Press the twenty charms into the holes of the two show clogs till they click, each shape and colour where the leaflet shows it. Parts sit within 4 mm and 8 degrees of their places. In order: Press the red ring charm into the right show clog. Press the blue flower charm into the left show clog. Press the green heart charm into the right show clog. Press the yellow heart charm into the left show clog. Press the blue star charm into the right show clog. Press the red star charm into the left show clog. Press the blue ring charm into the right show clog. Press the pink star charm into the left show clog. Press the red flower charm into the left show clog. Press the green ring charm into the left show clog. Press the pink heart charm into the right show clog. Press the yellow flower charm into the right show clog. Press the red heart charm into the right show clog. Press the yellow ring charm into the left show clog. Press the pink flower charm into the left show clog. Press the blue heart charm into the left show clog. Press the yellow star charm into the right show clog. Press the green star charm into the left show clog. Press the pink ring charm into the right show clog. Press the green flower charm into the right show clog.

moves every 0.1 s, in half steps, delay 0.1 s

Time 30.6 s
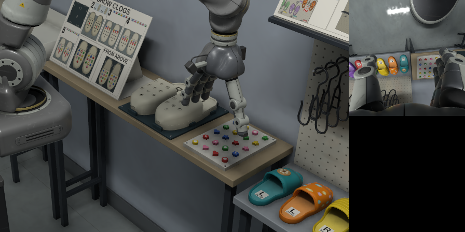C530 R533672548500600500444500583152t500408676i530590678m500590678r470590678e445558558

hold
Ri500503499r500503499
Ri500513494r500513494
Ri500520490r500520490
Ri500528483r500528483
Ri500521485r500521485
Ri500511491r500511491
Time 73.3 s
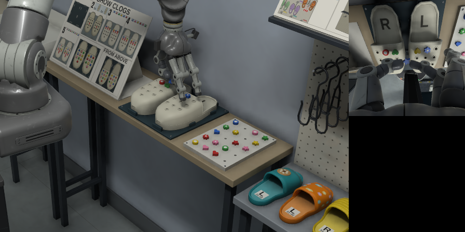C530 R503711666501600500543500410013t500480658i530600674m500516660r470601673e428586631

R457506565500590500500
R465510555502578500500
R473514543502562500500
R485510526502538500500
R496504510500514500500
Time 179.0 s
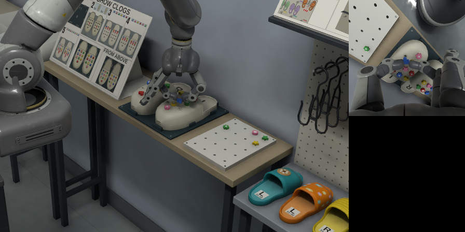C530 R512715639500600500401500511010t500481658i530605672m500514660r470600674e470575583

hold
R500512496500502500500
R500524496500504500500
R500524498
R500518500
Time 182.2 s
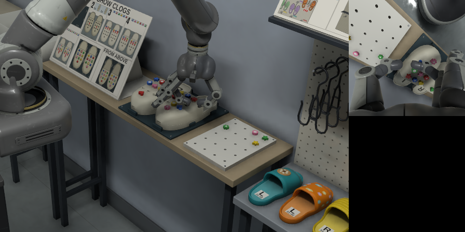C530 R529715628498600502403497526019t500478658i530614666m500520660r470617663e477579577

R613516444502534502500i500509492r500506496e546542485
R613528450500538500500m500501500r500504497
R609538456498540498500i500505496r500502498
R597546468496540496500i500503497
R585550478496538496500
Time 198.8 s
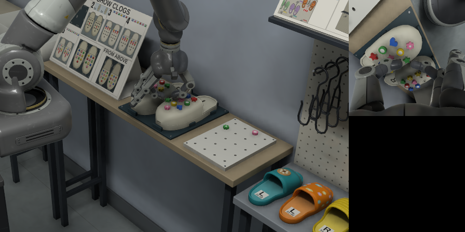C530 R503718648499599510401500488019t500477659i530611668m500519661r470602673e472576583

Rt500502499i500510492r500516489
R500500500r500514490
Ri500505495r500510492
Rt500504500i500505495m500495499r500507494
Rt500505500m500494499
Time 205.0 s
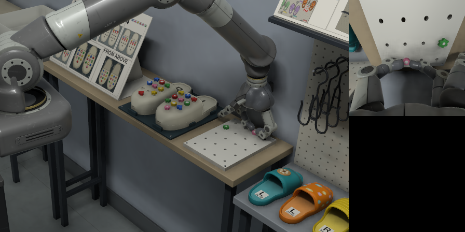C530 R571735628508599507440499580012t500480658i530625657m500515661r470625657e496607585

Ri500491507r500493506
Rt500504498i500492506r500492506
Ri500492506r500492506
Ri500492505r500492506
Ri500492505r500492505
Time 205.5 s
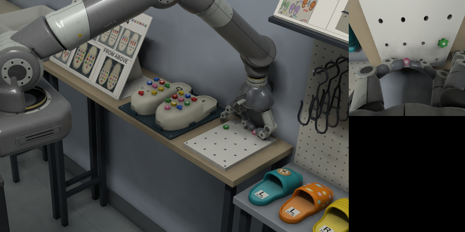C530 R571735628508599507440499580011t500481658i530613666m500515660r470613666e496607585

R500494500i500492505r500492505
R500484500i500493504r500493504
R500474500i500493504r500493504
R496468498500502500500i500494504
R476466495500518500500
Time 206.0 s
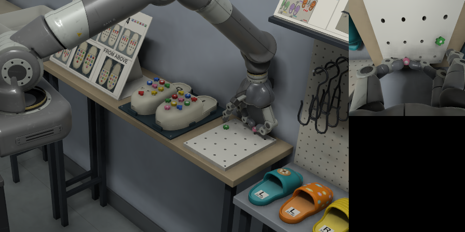C530 R571730628508599507440499580011t500481658i530602672m500515660r470602673e495604584

R452464493500536500500
R430462496500554502500
R422464502500570502500
R420468512500580502500
R418472520500586502500
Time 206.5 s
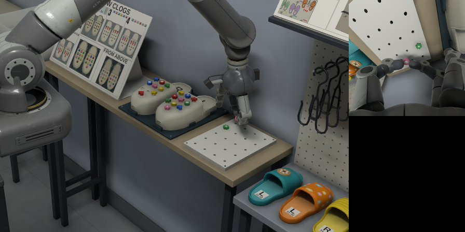C530 R553720628511599503492498600011t500481658i530601674m500515660r470601673e480587591

R417474526500590502500
R419476532500590502500
R419480538500590502500e429480560
R421482542500590502500
R421482544500592502500
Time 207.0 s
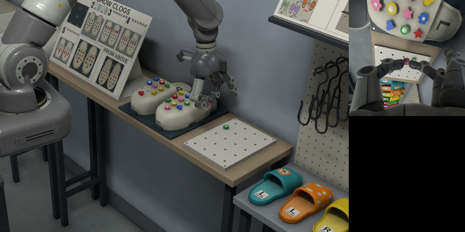C530 R532715635509599496565497576011t500481658i530601674m500515660r470601673e464579603

R419486546500594502500
R421488550500594502500
R421490552500596500500
R423492552500600500500
R425494552502602500500
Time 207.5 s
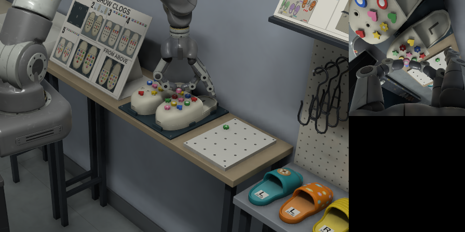C530 R510711649503600491600497493011t500481658i530601674m500515660r470601673e446577616

R427498552500602500500
R431504549500602502500
R437506547502600502500
R447510543502594502500
R451516539502584504500e461520531
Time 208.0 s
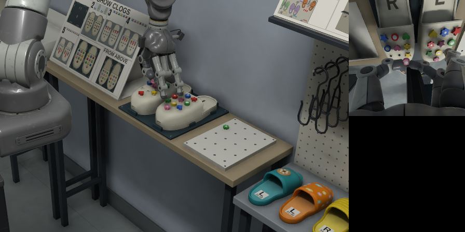C530 R489712664493600495541498409011t500481658i530601674m500515660r470601673e428581627

R461520533504568504500
R469520525504552502500
R484510514502530502500
hold
R502500500
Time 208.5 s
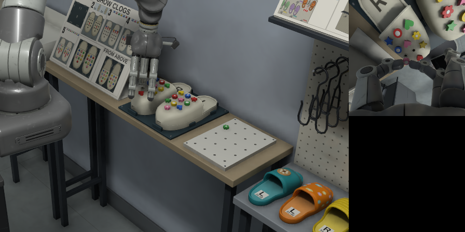C530 R482715670490599500501500400011t500481658i530601674m500515660r470601673e423584631

hold
R500502500
R500510502
R502520502
R502522500
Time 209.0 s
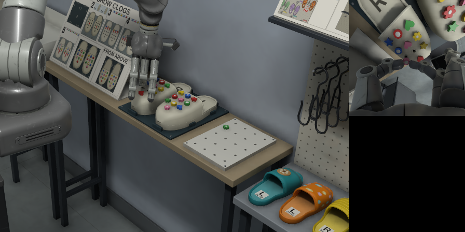C530 R482717670490599500502500400011t500481658i530601674m500515660r470601673e424585632

R502520498
hold
R500502500
hold
hold
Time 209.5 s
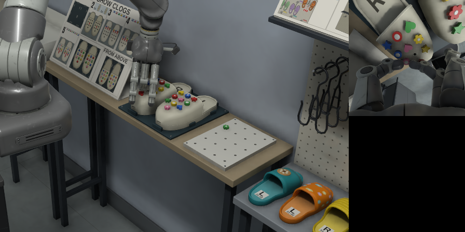C530 R483720670490599500502500400011t500481658i530601674m500515660r470601673e425587633

R500506500t500504498i500500499m500494498
R500510500t500507497i500501499m500490496
R500514500t500509495i500499500m500487494r500498501
R500518500i500497502r500496502
R500520500t500508496i500496502r500495502
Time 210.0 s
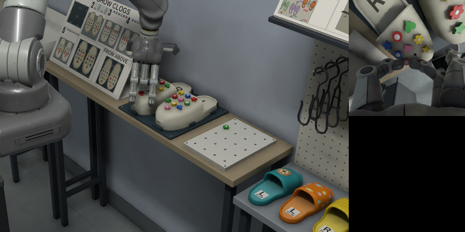C530 R483721670490599500502501400011t500481657i530600674m500515659r470599674e425587634

R500520498i500496502m500486494
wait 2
R500514500t500504499m500493498
R500508500t500501500i500501500m500499500
R500504498t500499500m500501500
R500500498
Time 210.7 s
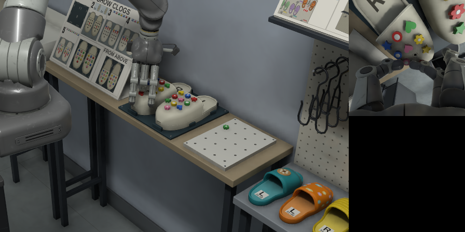C530 R483721670490599500502501400012t500481657i530597676m500516658r470595676e425587633

R500490498
R504480498t500499500
R520470486502502498500t500497500m500502500
R541464473502504498500t500498501i500511494m500503501r500512494
R567468459502508500500i500519488m500503501r500517491
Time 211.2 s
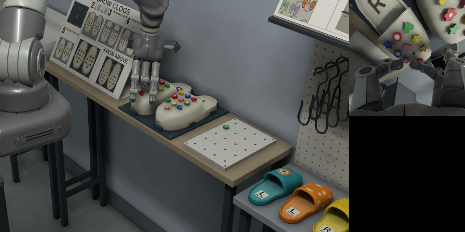C530 R486716668491600501501501400015t500478657i530597676m500517658r470596676e426584630

R589476456502512498500i500520487m500503501r500517490
R605488452500514496500i500515489m500502501r500516489
R611498448500516496500i500510492r500513490
R617508447500516496500i500506495
R617518447500516496500i500504497r500505496
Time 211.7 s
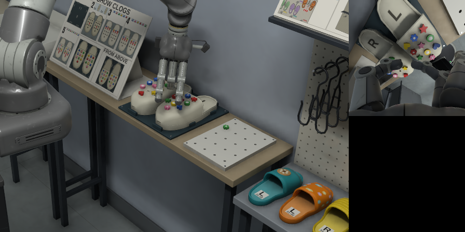C530 R513712655493600503489502401019t500478657i530621660m500520660r470621660e442588629

R611534446500516494500i500502498
R603546444498516494500
R591556446498514494500
R579560450498510494500
R561558457498508494500
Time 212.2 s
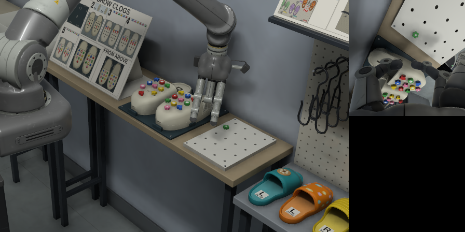C530 R541724640497600502475501403019t500478658i530624657m500520660r470625657e462602629

R545548467498506494500
R524528485
hold
R500500500
hold
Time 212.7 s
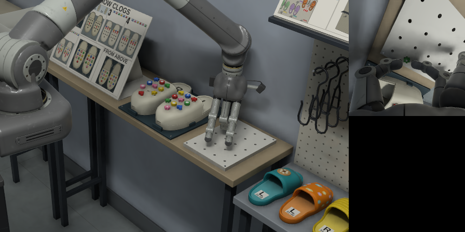C530 R550732634500600500472500404019t500478658i530624657m500520660r470625657e468608628

hold
R498506500500502498500
R496514500498504498500
R498516500
R500512498
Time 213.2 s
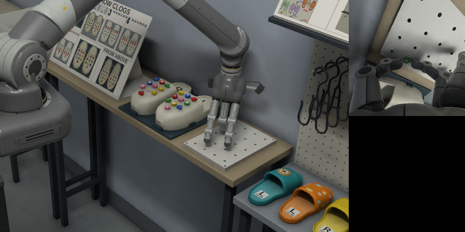C530 R549734634501600500470500405019t500478658i530624657m500520660r470625657e467609630

R500506498
hold
hold
Rt500505500m500495500
hold
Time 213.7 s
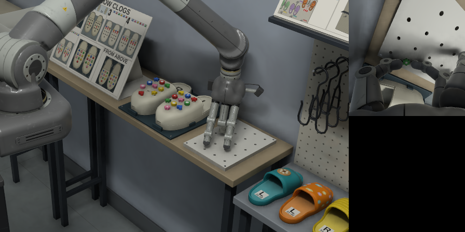C530 R549735634501600500470500405019t500478658i530624657m500520660r470625657e468610630

hold
Rt500503500m500495500
Rt500499500m500499500
Rt500500499i500498502m500497498r500499501
Rt500501498i500494505m500496497r500494505
Ri500493506r500491507
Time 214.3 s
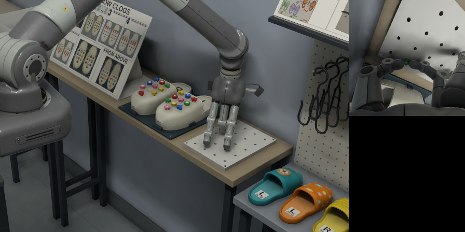C530 R549735634501600500470500405011t500481658i530622659m500515659r470623659e468610630

Rt500503499i500492506m500496499r500492507
Ri500492506r500492506
Ri500492506r500492506
Ri500492505
Rt500504498i500492505r500494504
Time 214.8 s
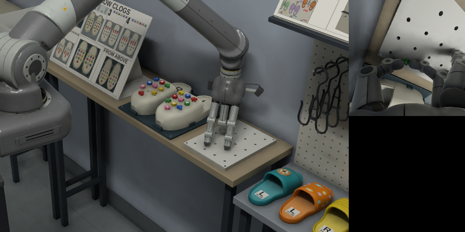C530 R549735634501600499470500405010t500481658i530613666m500515660r470613666e468610630

R500498502i500492505m500495498
R500492502i500492505r500495503
R502482500i500492505r500495503
R502472500i500493503r500495503
R488460506
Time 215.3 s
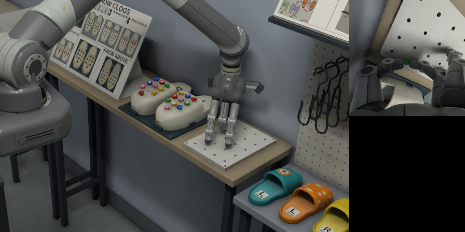C530 R550731634501600499470500405010t500481658i530602673m500515660r470607671e467608629

R468452515r500496502
R445444527
R431442535
R419444542500500502500r500497501
R407450548
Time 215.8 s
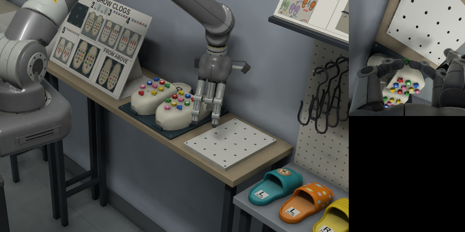C530 R534716642501600500470501405010t500481658i530600673m500515660r470602673e451594630

R401462552
R395478554
R397492554e418482510
R399502552498502502500
R405508550
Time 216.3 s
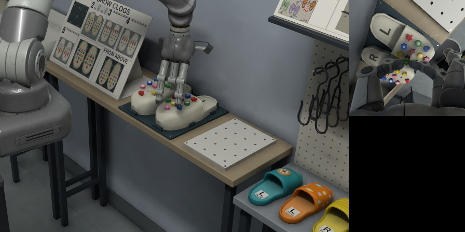C530 R506711656501600500469500405010t500481658i530600673m500515660r470600674e428586631

R413514546
R427518536500500500500
R441520527
R462516515
R486508508
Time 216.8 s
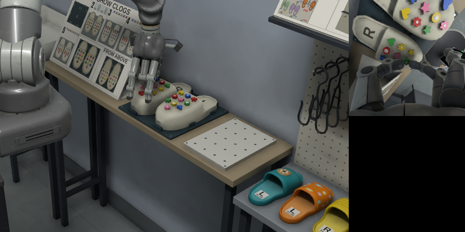C530 R487715665501600500469500405010t500481658i530600673m500515660r470600674e415586633

R498502502
hold
hold
R500510498
R502518498500498500500
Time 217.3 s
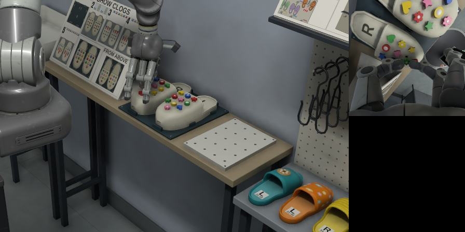C530 R487716665501600500469500405010t500481658i530600673m500515660r470600674e416586633

R502518498
R502512500
R500508500
Rt500502499m500496498
Rt500501500m500499499
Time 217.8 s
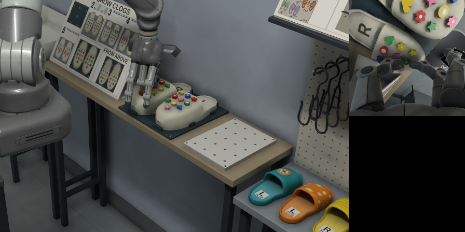C530 R487720665501600500470500405010t500482658i530600673m500515660r470600674e417588635

Rt500499500m500501500
Rt500497500m500502500
Rm500503500
Rt500497500
hold
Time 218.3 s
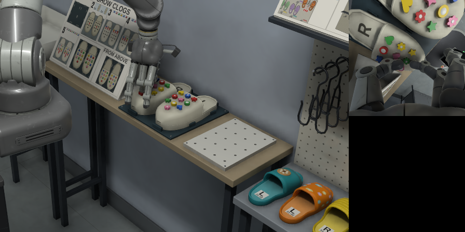C530 R487720665501600500470500405016t500479657i530600673m500518660r470600674e417588635

Rt500498501
Rt500498501
R502498500
R502494500t500498501
R500492500t500498501
R500490500t500498501
Rt500501500i500509495m500501500r500509495
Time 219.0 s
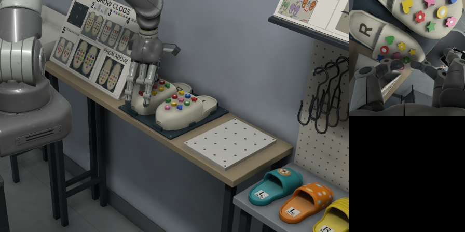C530 R487718665501600500470500405018t500477658i530600673m500518660r470600674e416587634

Ri500517490r500515491
Rr500516490
Ri500512492r500513491
Rt500504500i500511491m500495500r500512491
Rt500505500
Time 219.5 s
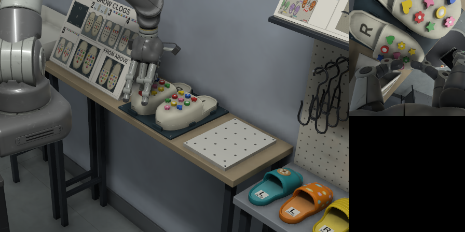C530 R487718665501600500470500405016t500479658i530619661m500518660r470620661e416587634

Rm500495500
Rt500504500m500495500
Rt500504500i500501500m500495500
Rt500504500m500495500
Rt500504500m500495500
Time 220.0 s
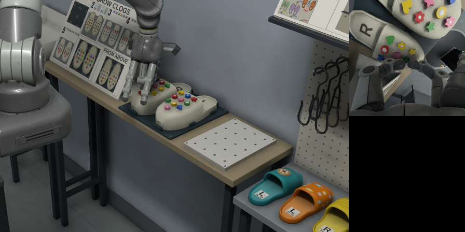C530 R487718665501600500470500405001t500485658i530626656m500510660r470625657e416587634

Rt500504500
Rt500505500
R500504500t500501499m500497498
R500510500t500502498i500497503m500495497r500497503
R500512500i500495505r500495505
R500510500i500494505r500494505
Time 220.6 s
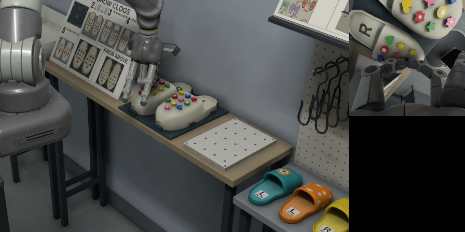C530 R487719665501600500470500405000t500488658i530624658m500508660r470623658e417588635

R500510498t500503498m500495497
R500514498t500505497i500497503m500491495r500497502
R500516498t500506497i500497502m500489495r500497502
R500518498i500495503r500496503
Ri500494504r500498502
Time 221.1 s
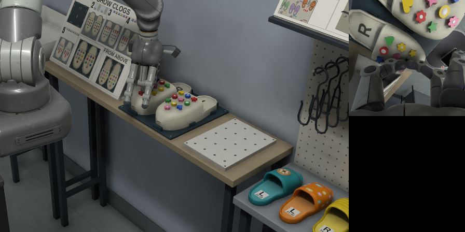C530 R487720665501600500470501405000t500489656i530614666m500507658r470611668e417588635

Ri500492505r500499501
Ri500492505
Ri500492505r500499501
R500514498i500493504
R500506498
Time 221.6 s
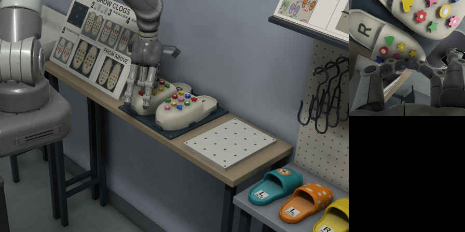C530 R487720665501600500470501405000t500489656i530604672m500506658r470609670e417588635

R500496498i500498501m500490496
R500482498t500502499i500506496m500496498r500504497
R500466496t500499500i500515491m500501499r500508494
R500452486t500489501i500516490m500514501r500515488
R503442472t500480502i500515489m500523501r500513489
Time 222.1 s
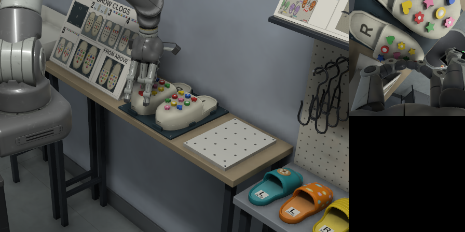C530 R488716665501600500470500405000t500488657i530606671m500507659r470611668e416586633

R505434460500500502500t500481502m500521501
R507428452
R507428446i500505496
R507428444
R507432446t500499500i500505496
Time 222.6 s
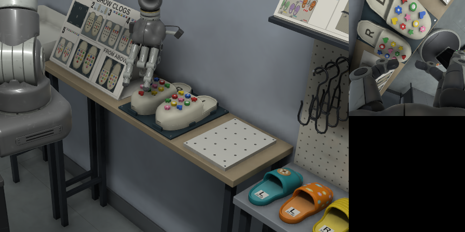C530 R489698654501600501470501405039t500468659i530618663m500530660r470624657e414573620

R507438448498500502500t500500499i500505496
R505448458
R505460468
R502478482i500502498
hold
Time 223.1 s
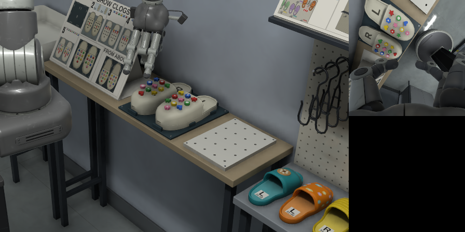C530 R490681641500600501470501405040t500467658i530623659m500531660r470624657e413563604

R500500500
hold
hold
hold
hold
